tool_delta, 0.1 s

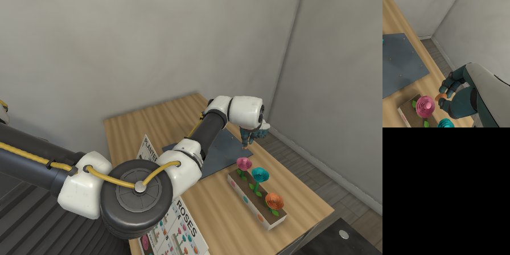R 175 454 462, 0 100 0, 59 0 81, 6, tips 15 37 123, 24 59 125, 6 57 124, -10 43 56, -22 42 51. Base. Camera 697, -3 63 77, 100 5 0

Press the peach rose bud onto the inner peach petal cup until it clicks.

R499500501500500500494t501513495i499492497m500494497r500500500l500500500 B503494454
